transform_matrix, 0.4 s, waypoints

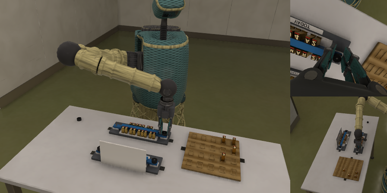R 585 -26 936, 1 1 -100, 21 98 1, 26. Base. Camera 1622 -180 1703, -87 4 -49, 3 100 2
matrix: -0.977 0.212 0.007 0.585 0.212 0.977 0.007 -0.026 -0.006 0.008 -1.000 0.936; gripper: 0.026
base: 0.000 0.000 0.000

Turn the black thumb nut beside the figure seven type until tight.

matrix: -0.546 0.838 0.001 0.593 0.838 0.546 0.002 -0.016 0.001 0.002 -1.000 0.935; gripper: 0.019
